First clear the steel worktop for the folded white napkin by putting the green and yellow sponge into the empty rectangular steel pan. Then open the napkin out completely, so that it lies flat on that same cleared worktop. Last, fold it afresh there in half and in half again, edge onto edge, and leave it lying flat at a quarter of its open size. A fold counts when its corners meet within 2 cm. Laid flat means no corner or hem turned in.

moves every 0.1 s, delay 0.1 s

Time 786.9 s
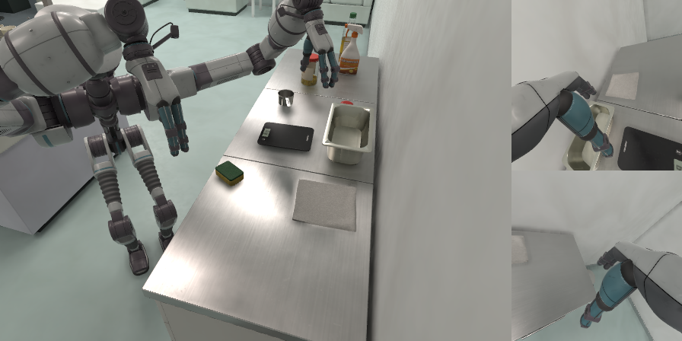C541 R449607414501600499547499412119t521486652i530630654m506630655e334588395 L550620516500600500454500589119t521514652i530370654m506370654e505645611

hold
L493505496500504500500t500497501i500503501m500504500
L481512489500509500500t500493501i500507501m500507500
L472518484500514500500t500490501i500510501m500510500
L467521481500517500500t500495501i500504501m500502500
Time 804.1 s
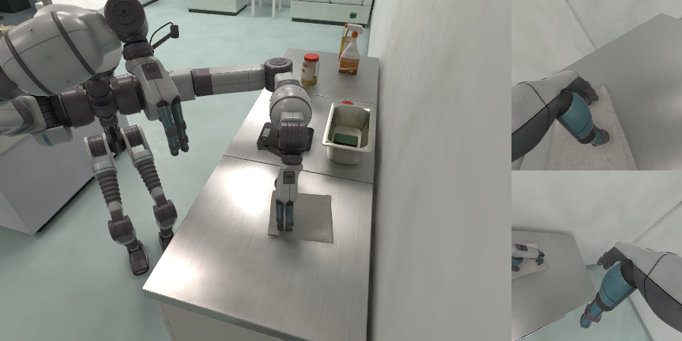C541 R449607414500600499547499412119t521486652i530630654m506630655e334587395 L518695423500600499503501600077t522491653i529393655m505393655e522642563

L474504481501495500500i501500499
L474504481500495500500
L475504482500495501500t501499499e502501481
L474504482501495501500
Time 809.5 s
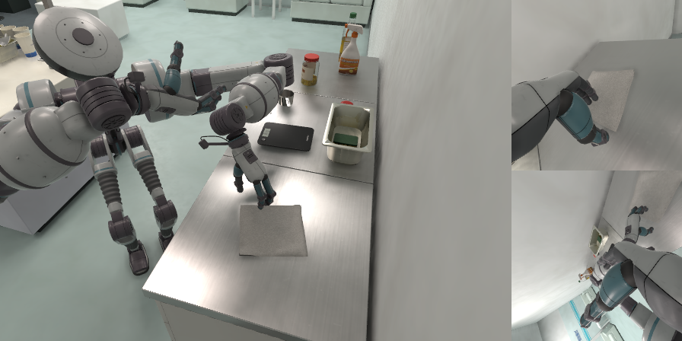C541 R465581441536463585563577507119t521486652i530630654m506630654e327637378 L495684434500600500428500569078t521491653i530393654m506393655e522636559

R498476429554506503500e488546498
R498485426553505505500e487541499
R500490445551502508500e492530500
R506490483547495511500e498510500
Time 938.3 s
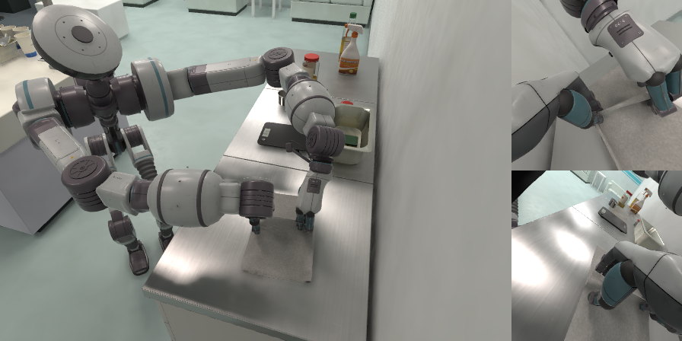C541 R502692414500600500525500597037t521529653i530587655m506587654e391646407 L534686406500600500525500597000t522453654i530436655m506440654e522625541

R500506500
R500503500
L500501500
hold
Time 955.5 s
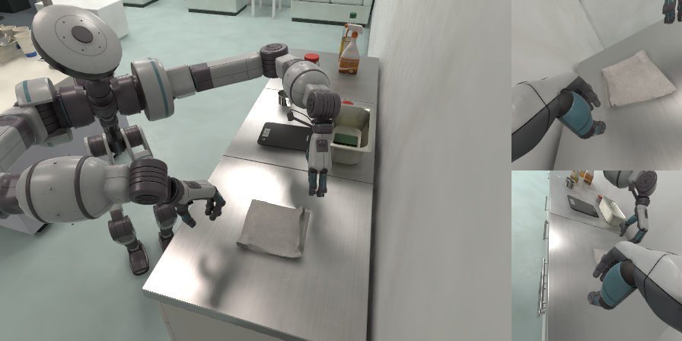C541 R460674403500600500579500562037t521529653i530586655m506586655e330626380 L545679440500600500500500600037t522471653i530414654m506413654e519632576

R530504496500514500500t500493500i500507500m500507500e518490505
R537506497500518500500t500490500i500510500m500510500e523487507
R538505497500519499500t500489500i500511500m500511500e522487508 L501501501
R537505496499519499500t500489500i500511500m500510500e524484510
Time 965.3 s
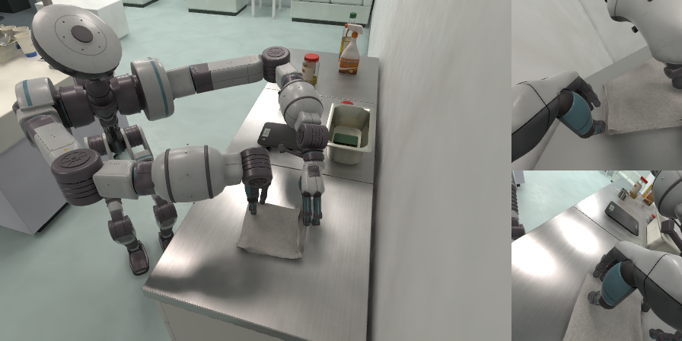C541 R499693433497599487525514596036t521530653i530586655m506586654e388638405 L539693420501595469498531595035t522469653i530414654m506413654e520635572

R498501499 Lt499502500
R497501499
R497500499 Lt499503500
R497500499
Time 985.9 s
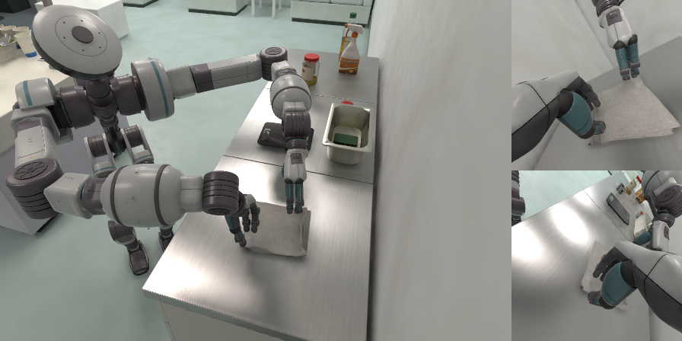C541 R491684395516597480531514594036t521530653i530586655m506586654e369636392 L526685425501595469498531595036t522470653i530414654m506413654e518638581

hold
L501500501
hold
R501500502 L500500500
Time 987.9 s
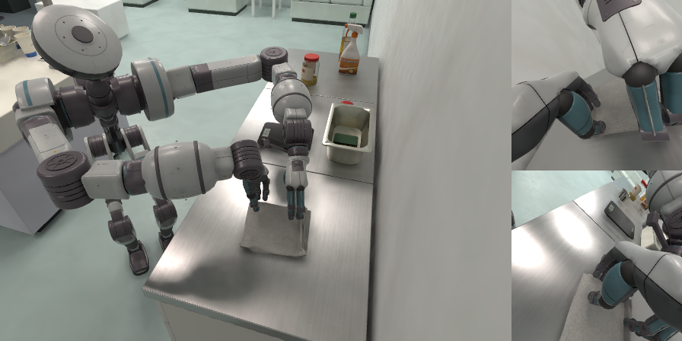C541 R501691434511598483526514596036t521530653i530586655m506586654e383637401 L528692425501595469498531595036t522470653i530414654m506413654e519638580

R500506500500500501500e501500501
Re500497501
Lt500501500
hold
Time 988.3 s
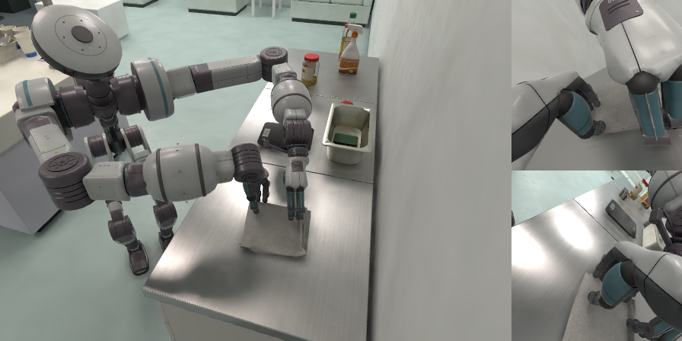C541 R501693435510598483526514596036t521530653i529585654m506586654e383638401 L528692425501595469498531595036t522470653i530414654m506413654e519638580

hold
L502500499
Ri501502501 L504500499
L504501499
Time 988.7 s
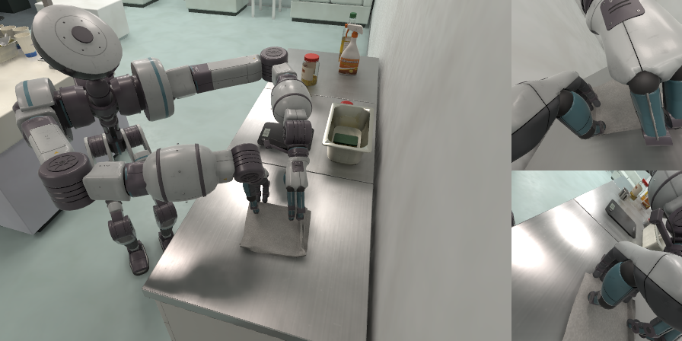C541 R501693435510598483526514596036t521530653i529585654m506586654e383638401 L528692425501595469498531595036t522470653i530414654m506413654e519638580

L504501499
L505500498
L505501499
L503501499
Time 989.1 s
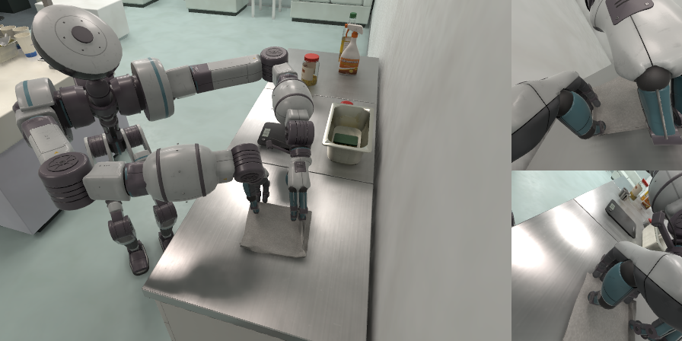C541 R501693435510598483526514596036t521530653i530586655m506586654e383638401 L530692424501595469498531595036t522470653i530414654m506413654e519638579

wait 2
Ri500503500 Lt499500500
R500501499 L500501500
R500495498500500501500 Lt499500501
R500488496501500503500
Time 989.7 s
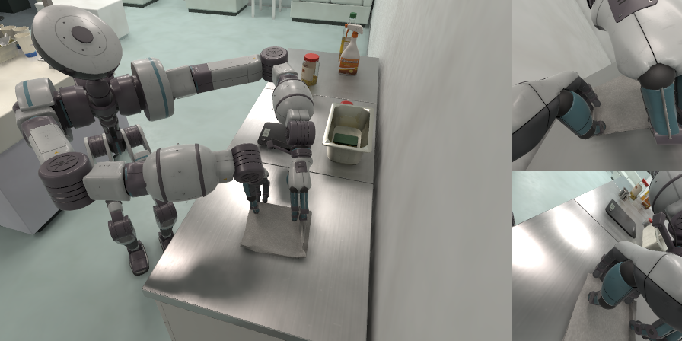C541 R501693434510598483526514596036t521530653i530586654m506586654e383638401 L530692424501595469498531595036t522470653i530414654m506413654e519638579

R501487489502501508500i500499500 Lt499501501
R501491484503501512500
R501496488502501509500i500498500 L501502500
hold
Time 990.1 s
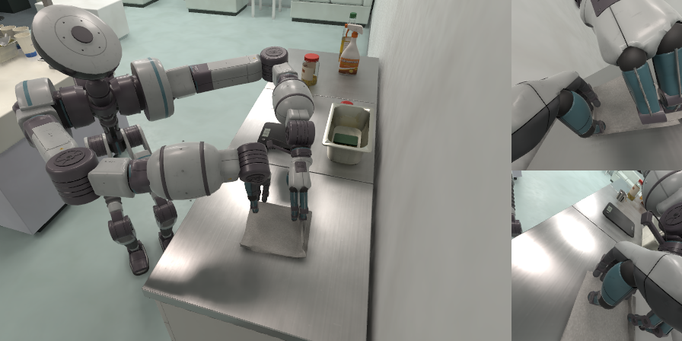C541 R501688430500599486525513596037t521530653i530587655m506586654e388636405 L530692424501595469498531595035t521470654i530414654m506413654e519638579

Lt499502500
R500500500
R501501500
R501506500 Lt500503499
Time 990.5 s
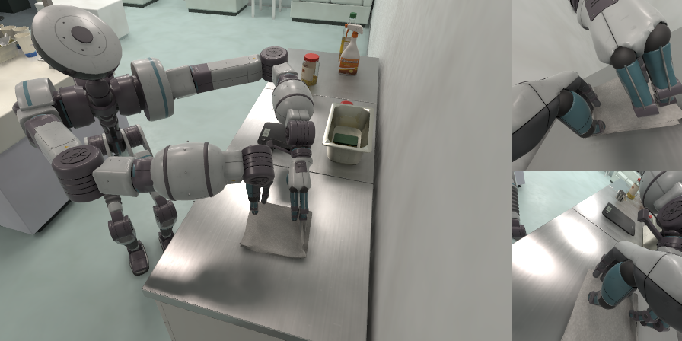C541 R500688429497599487525514596036t521530653i530586655m506586654e389636406 L530692424501595469498531595035t521469654i530414654m506413654e519638579

R500511501e498502499
R500513501
R500511501 L500500499
R501507501 L500495499t500503501
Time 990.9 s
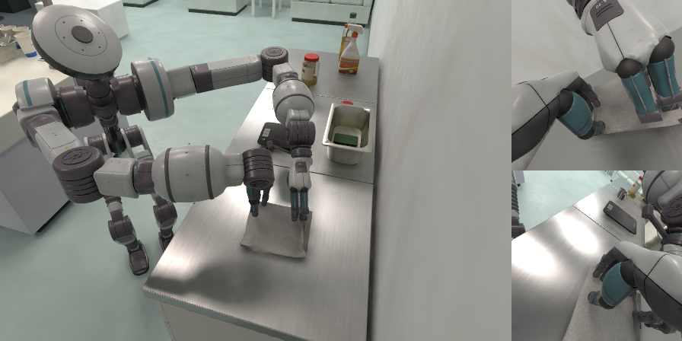C541 R501692430496599487525514596036t521530653i530586655m506586654e389637406 L530692424501595469498531595036t521470652i530414654m506413654e519638579

L499489498
L498486495t501500501
Ri500502500 L497487492t501498500
R500502499 L498492494
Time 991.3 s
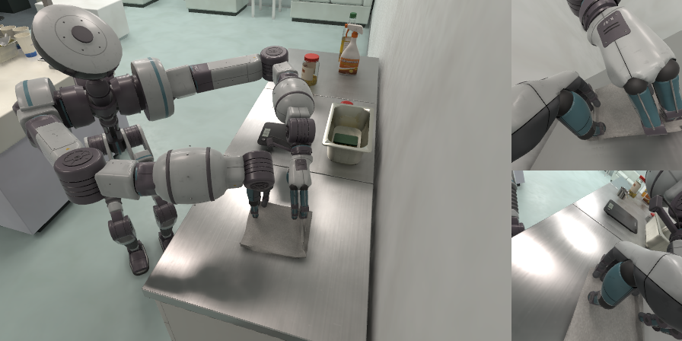C541 R501693430496599487525514596035t521530653i530585654m506586654e390638406 L530689423501595469498531595039t521473653i530414654m506413654e519636578

hold
Ri500502501 Lt500499500
Ri500502501
L502500500
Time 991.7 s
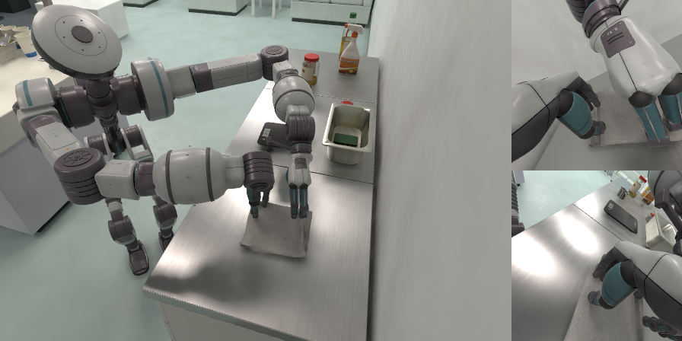C541 R501693430496599487525514596036t521530653i530585654m506586654e390638406 L529687422501595469498531595037t521471653i530414654m506413654e519635577

Ri500503501 L511500499
L520501498
L522504497
L517506498
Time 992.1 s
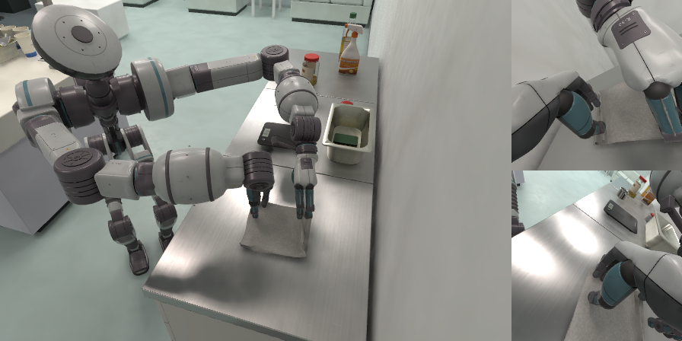C541 R501693430497599487525513596036t521530653i530585655m506586654e389638406 L535687421501595469498531595036t521470653i530414654m506413654e519635576

Ri500503500 L510508499
Ri500504500 L504510500
L501510499
L501509499
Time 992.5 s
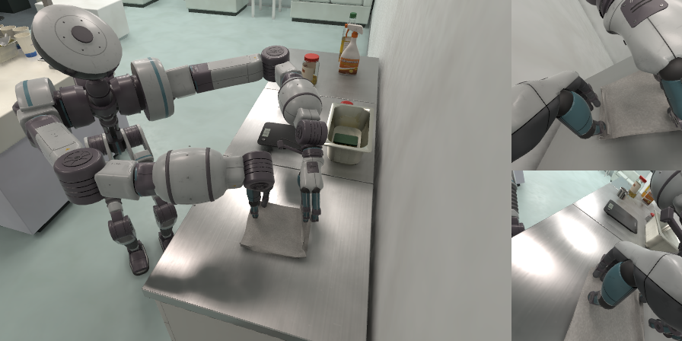C541 R501693430497599487525513596036t521530653i530586654m506586654e389638406 L538690421500595469498531595036t521470653i530414654m506413654e520635574

L503506499
L505503499
Ri500503501 L506501499
L507501499
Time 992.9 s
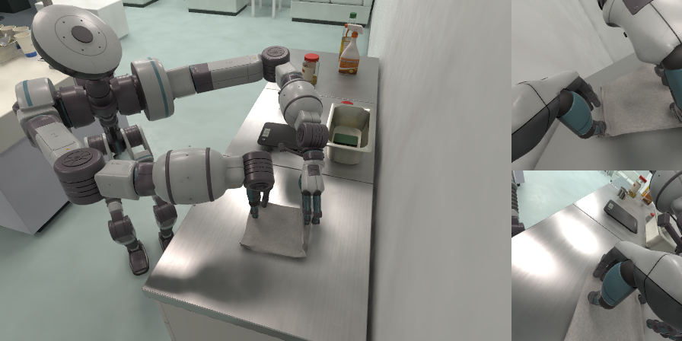C541 R501693430497599487525514596036t521530653i530586654m506586654e389638406 L540692421501595469498531595036t522470653i530414654m506413654e520635573

L507501499
L506500498
L502494494
L498488490
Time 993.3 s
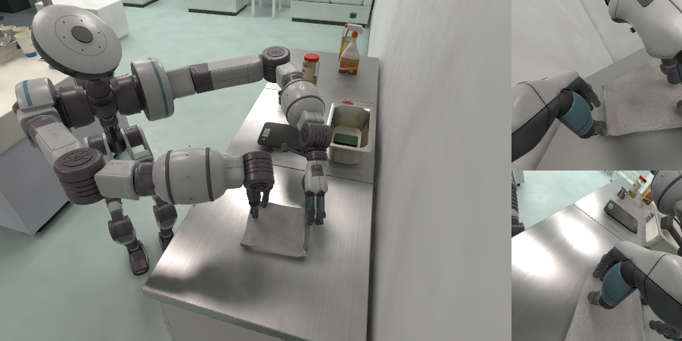C541 R501693430497599487525513596036t521530653i530586654m506586654e389638406 L542692420500595469498531595036t522470653i530414654m506413654e520635572

L492489485
L488496482
Ri500503501 L490503485
L494507491
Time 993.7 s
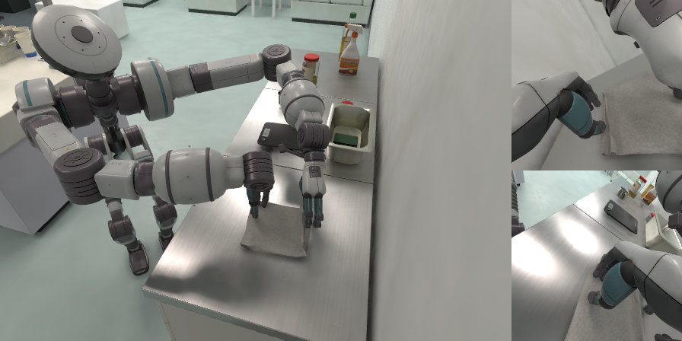C541 R501693430497599487525513596036t521530653i530586654m506586654e390638406 L538689413501595469498531595036t522470653i530414654m506413654e521631567

L498509496
L500509498
L502506498
L504502498
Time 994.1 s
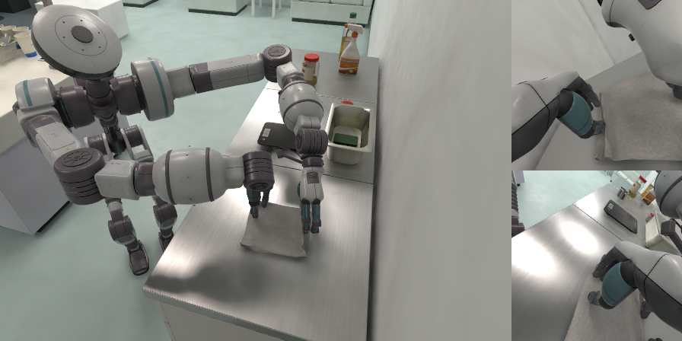C541 R501693430497599487525513596036t521530653i530586655m506586654e389638406 L538692412501595469498531595036t522470653i530414654m506413654e521631564

L506501498
L506501498
L506501498
L506500499
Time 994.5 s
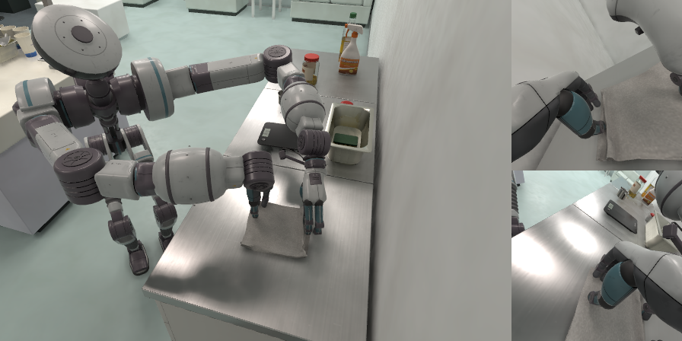C541 R501693430497599487525513596036t521530653i530586655m506586654e389638406 L540692411501595469498531595036t522470653i530414654m506413654e521631563

L504495499
L502489500
L501486500
L501487501
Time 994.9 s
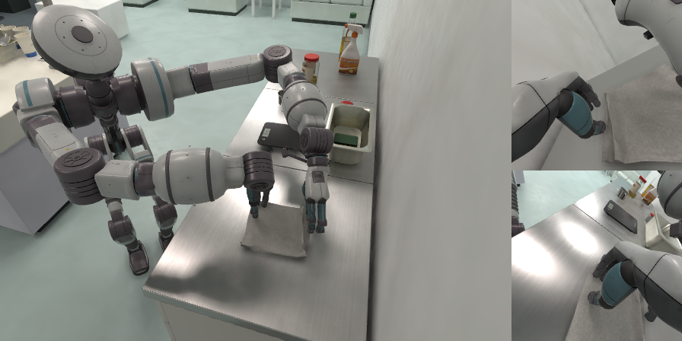C541 R501693430497599487525513596036t521530653i530586655m506586654e390638406 L541689411501595468498532595036t522470653i530414654m506413654e521630563

L501492500
hold
hold
hold
L497502508
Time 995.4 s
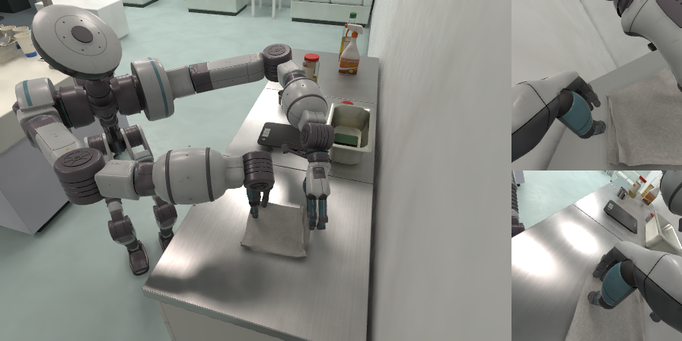C541 R501693430497599487525513596036t521530653i530586655m506586654e390638406 L541686411501595469498531595036t522470653i530414654m506413654e521630563

L493503515
L492503520
L492503520
L492503519
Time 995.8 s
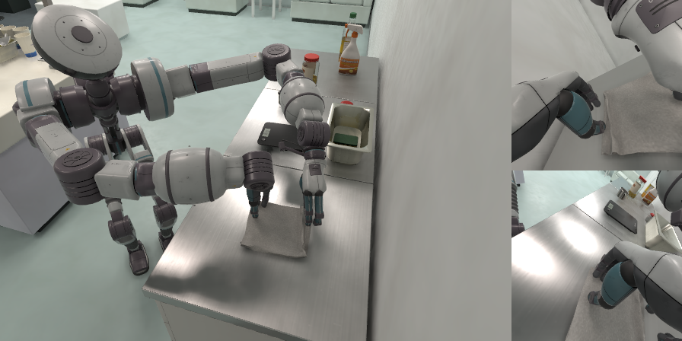C541 R501693430497599487525513596036t521530653i530586655m506586654e389638406 L539687416501595468498532595036t522470653i530414654m506413654e520632569

L493505517
L498509510
L502513502
L502512499
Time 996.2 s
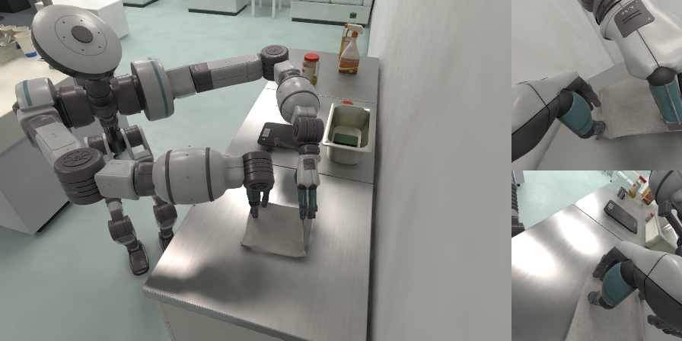C541 R501693430497599487525513596036t521530653i530586655m506586654e389638406 L536689423501595468498532595036t522470653i530414654m506413654e519635576

Ri500504500 L502508499
L501504500
L501501500
L501494499
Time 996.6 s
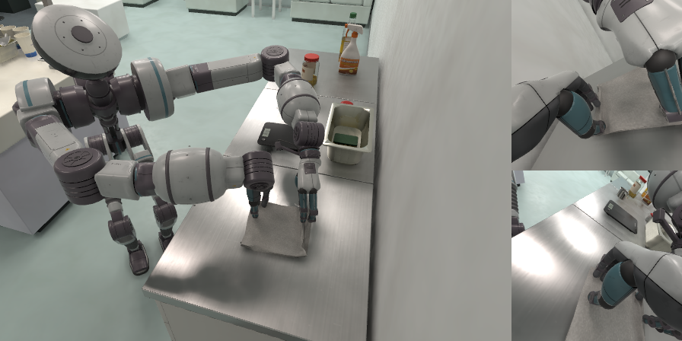C541 R501693430497599487525513596036t521530653i530587654m506586654e390638406 L537692423501595469498531595035t522470653i530414654m506413654e519636576

L500488497e500499500
L498488484e503495486
Ri500502500 L496495473e505489473
L498505477
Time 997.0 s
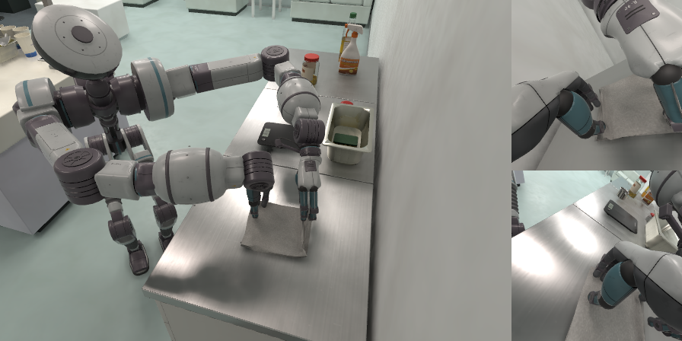C541 R500693430496599487526514596037t521530653i530587654m506586654e389638406 L537688420501595468498532595036t521470653i530414654m506413654e520635573

Ri500502501 L501512491
Ri500501501 L503511500
R501501500 L502508501
R500499500 L501505500
